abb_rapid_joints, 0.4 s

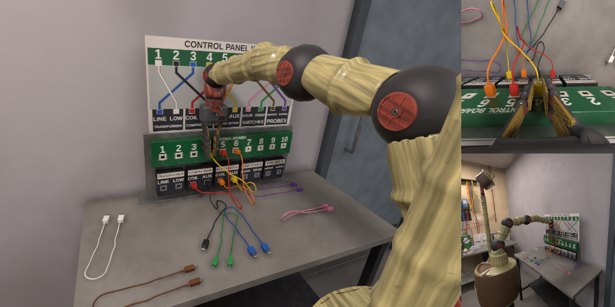R joints -12 31 45 29 0 74 3, 776 161 217, 2 0 -100, -15 99 0, 18. Torso joints 263. Base. Camera -116 371 612, 87 -28 -40, -27 -96 8
MoveAbsJ [-12.1,30.7,45.0,28.9,0.0,73.9,3.3], vmax, fine, tool0;
g_MoveTo 17.6;
Set_torso [263.3];
Set_base [0.0,0.0,0.0];

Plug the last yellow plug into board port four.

MoveAbsJ [-12.2,27.5,46.7,30.8,0.0,72.8,3.4], vmax, fine, tool0;
g_MoveTo 28.8;
Set_base [0.1,0.0,0.0];
